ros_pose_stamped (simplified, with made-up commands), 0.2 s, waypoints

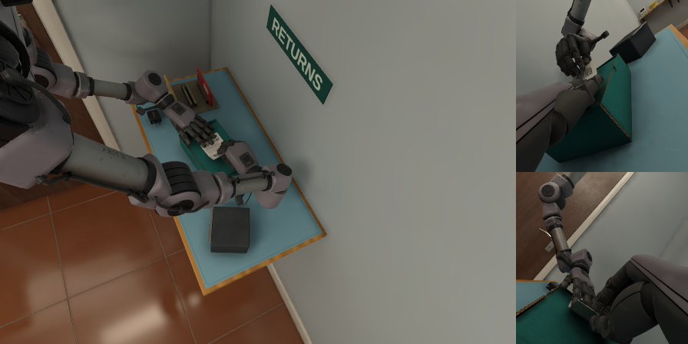R 424 -60 97, -12 72 -68, -15 67 73, 1, tips 15 36 124, 21 53 125, 5 53 126, -11 50 121, -29 50 109. L 366 86 14, 17 -32 -93, -43 83 -36, 29, tips 56 -104 74, 30 -142 97, 5 -154 102, -20 -145 97, -44 -120 88. Base. Camera 174 -527 912, 34 38 -86, 87 -47 14
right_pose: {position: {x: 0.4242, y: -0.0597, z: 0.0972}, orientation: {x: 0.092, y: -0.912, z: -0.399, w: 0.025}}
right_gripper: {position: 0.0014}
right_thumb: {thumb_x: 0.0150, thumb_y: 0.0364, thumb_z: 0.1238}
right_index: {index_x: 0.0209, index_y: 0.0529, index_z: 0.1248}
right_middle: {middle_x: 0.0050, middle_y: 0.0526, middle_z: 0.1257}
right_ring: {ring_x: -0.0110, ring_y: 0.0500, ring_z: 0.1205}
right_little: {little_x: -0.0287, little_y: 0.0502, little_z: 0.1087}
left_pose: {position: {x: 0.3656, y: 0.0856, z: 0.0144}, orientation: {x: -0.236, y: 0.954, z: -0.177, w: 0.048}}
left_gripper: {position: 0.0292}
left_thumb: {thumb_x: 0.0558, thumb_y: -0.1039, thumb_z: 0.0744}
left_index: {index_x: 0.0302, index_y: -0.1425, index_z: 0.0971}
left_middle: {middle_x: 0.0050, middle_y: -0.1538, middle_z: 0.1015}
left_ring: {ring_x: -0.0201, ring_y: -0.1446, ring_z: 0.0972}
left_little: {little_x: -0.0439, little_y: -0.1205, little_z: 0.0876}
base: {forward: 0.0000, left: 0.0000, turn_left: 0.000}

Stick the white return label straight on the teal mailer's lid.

right_pose: {position: {x: 0.4236, y: -0.0590, z: 0.0975}, orientation: {x: 0.093, y: -0.918, z: -0.385, w: 0.024}}
right_gripper: {position: 0.0224}
right_thumb: {thumb_x: 0.0151, thumb_y: 0.0237, thumb_z: 0.1238}
right_index: {index_x: 0.0220, index_y: 0.0641, index_z: 0.1247}
right_middle: {middle_x: 0.0050, middle_y: 0.0638, middle_z: 0.1246}
right_ring: {ring_x: -0.0121, ring_y: 0.0597, ring_z: 0.1205}
right_little: {little_x: -0.0313, little_y: 0.0624, little_z: 0.1097}
left_pose: {position: {x: 0.3626, y: 0.0863, z: 0.0083}, orientation: {x: -0.236, y: 0.958, z: -0.161, w: 0.039}}
left_gripper: {position: 0.0142}
left_thumb: {thumb_x: 0.0559, thumb_y: -0.1042, thumb_z: 0.0745}
left_index: {index_x: 0.0303, index_y: -0.1408, index_z: 0.0991}
left_middle: {middle_x: 0.0050, middle_y: -0.1473, middle_z: 0.1086}
left_ring: {ring_x: -0.0191, ring_y: -0.1401, ring_z: 0.1017}
left_little: {little_x: -0.0449, little_y: -0.1225, little_z: 0.0831}
base: {forward: 0.0000, left: 0.0001, turn_left: 0.000}
